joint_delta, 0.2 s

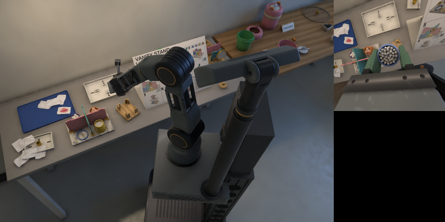R joints 29 6 134 -77 25 -74, 382 -263 252, 26 -60 -75, -92 -40 0, 45. Torso joints 535. Base. Camera 105 562 1219, 3 -59 -81, -100 -8 1

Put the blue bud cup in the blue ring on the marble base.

R418551446538547526494 B500500500
